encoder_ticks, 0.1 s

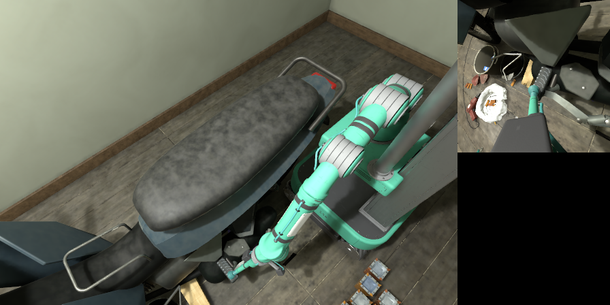R joints -95 63 31 49 -70 19 122, 71 791 327, 21 51 -83, 52 -78 -35, 40. Torso joints 274. Camera -103 857 1538, 45 -31 -84, -64 -76 -6
970,2767,2396,2602,1257,2261,3430,40,274

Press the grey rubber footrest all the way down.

969,2789,2394,2585,1262,2251,3431,40,274
